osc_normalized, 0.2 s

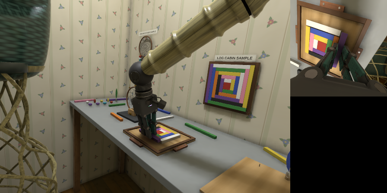R 417 -331 44, 25 -7 -97, -92 30 -26, 15. Camera -91 -620 289, 83 52 -18, 54 -84 8

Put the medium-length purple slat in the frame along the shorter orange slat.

[0.010, -0.003, -0.026, 0.000, 0.000, 0.000, 1.00]
